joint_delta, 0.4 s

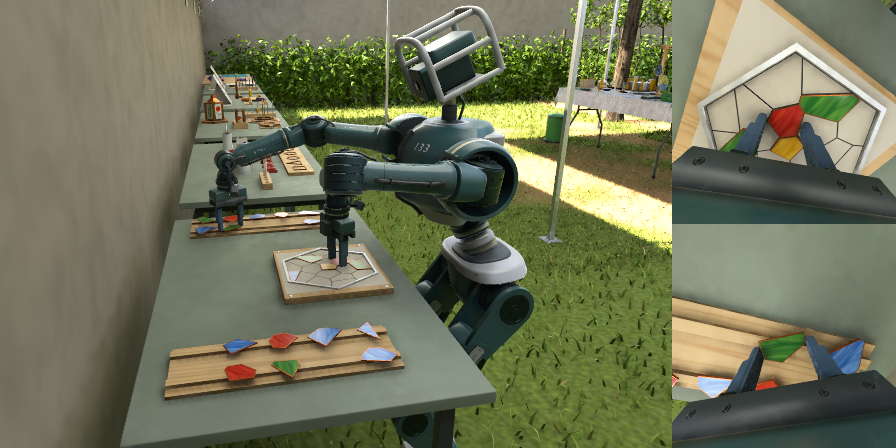R joints 96 39 -118 52 -71 74 -107, 591 -383 829, 0 0 -100, 90 44 0, 60. L joints 99 7 -108 112 -88 71 -59, 314 -32 831, 0 0 -100, -31 95 0, 48. Torso joints 320. Base. Camera 591 1256 1400, -20 -92 -34, -98 21 -1

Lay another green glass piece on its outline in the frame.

R552533492645475499627490 L525582502539515509587516 B500500500
